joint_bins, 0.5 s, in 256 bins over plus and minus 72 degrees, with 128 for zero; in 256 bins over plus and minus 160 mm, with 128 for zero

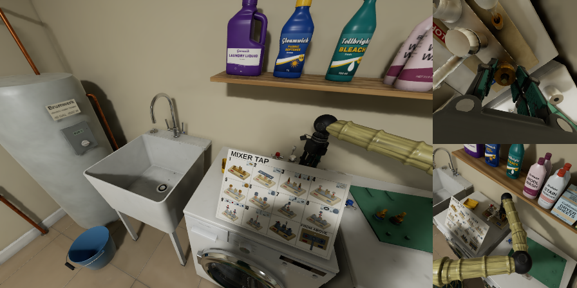R joints 109 75 70 101 -86 -88 -160, 679 -547 948, 0 0 -100, 9 -100 0, 38. Torso joints 608. Base. Camera 138 -10 1475, 83 -9 -56, -11 -99 0

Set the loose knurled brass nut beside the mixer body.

132 128 132 127 131 121 134 68 129 128 128 128
